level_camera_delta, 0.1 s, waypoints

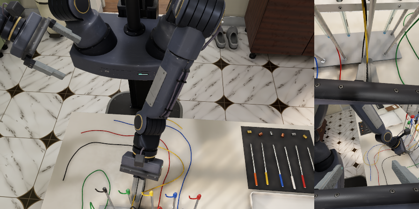R -234 498 522, 80 59 -8, -20 13 -97, 110. L -67 794 253, -19 71 -68, -96 0 27, 1. Camera 847, -1 81 59, 100 1 0

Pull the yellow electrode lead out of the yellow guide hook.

R499500500500500500500 L500504500500500500499
